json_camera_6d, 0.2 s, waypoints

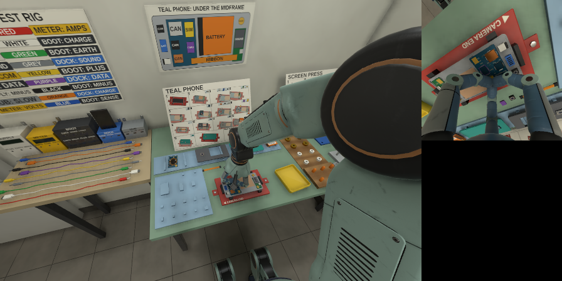R 98 169 640, -1 70 71, -70 -51 50, 0, tips 0 -7 131, 7 5 131, -6 4 131. Base. Head -14 46. Camera 1397, 0 -70 -71
{"arm": {"position": [0.098, 0.169, 0.640], "rotation": [-0.719, 0.492, -0.491, -0.695, -0.515, 0.502], "gripper": 0.000, "thumb": [0.000, -0.007, 0.131], "index": [0.007, 0.005, 0.131], "middle": [-0.006, 0.004, 0.131]}, "base": [0.000, 0.000, 0.000], "head": [-0.248, 0.798]}

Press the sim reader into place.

{"arm": {"position": [0.098, 0.177, 0.649], "rotation": [-0.719, 0.490, -0.493, -0.695, -0.511, 0.506], "gripper": 0.000, "thumb": [0.000, 0.000, 0.129], "index": [-0.001, 0.000, 0.127], "middle": [0.001, 0.000, 0.127]}, "base": [0.000, 0.000, 0.000], "head": [-0.249, 0.798]}
